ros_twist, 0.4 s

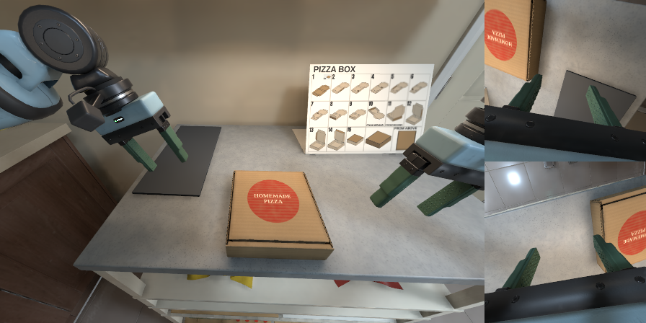R 408 -258 135, -1 22 -98, -1 98 22, 84. L 486 176 147, 0 -34 -94, -2 94 -34, 70. Base. Head 3 39. Camera 224 4 362, 78 4 -63, 5 -100 0

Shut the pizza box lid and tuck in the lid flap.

finished: true
